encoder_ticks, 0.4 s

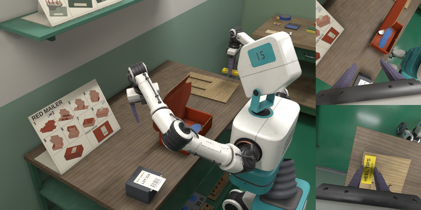R joints 120 59 -119 35 -79 101 -32, 460 -646 107, 0 0 -100, -10 100 0, 38. L joints 137 41 -111 72 133 -103 166, 472 243 267, 1 -26 -96, -74 -65 17, 90. Torso joints 198. Base. Camera -224 1209 1106, 47 -69 -55, -83 -56 0
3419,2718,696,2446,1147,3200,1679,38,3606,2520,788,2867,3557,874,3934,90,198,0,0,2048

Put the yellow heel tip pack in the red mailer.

3477,2766,703,2607,1129,3221,1714,33,3606,2520,788,2868,3557,874,3934,90,198,0,0,2048
